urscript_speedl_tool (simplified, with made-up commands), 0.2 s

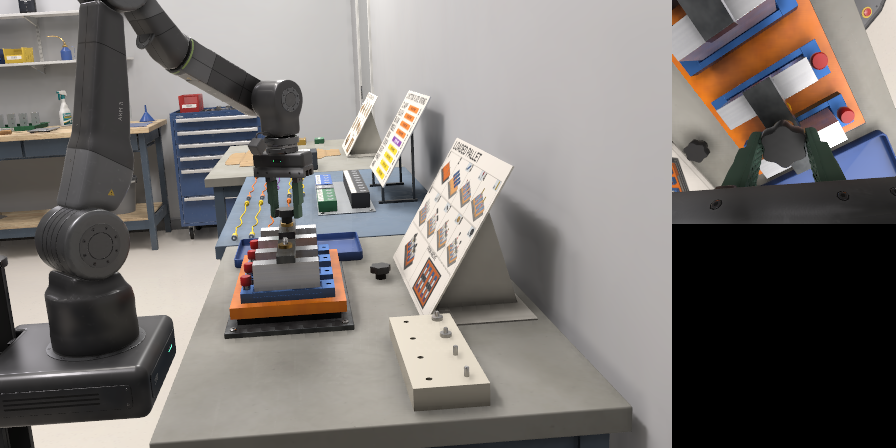R -117 301 1415, 0 100 0, -92 0 38, 41. Base. Camera 454, -1 23 97, 100 6 0

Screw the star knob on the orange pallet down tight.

speedl(in_tool([0.000, 0.000, 0.000, 0.00, 0.00, 0.00]), a=5)
rq_move(126)
set_base([0.000, 0.000, 0.00])
